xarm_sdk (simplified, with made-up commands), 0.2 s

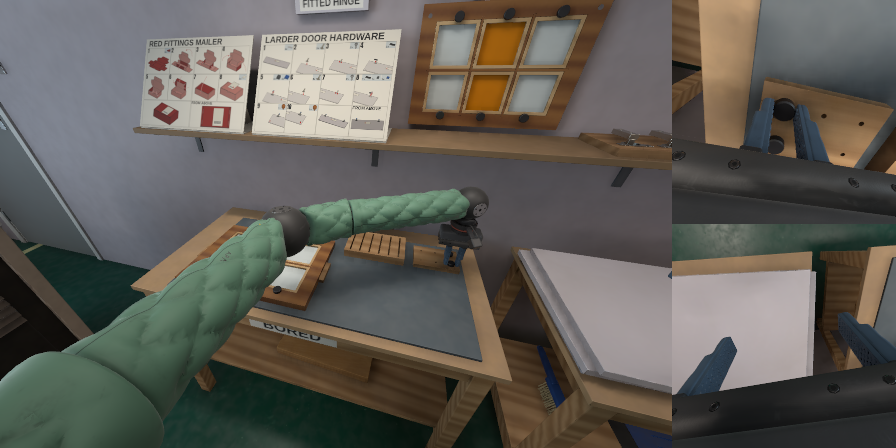R 485 -560 286, 0 0 -100, 0 100 0, 110. L 787 -298 38, 0 0 -100, 17 99 0, 23. Base. Head 6 32. Camera 149 2 563, 84 9 -54, 10 -99 -1
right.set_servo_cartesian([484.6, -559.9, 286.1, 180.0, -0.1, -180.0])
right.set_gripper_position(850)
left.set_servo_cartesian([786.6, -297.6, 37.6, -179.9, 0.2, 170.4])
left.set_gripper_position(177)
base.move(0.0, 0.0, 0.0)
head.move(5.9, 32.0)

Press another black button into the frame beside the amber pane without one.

right.set_servo_cartesian([484.6, -559.8, 286.2, 179.9, -0.1, -180.0])
left.set_servo_cartesian([786.5, -297.5, 38.3, -179.9, 0.2, 170.4])
left.set_gripper_position(0)
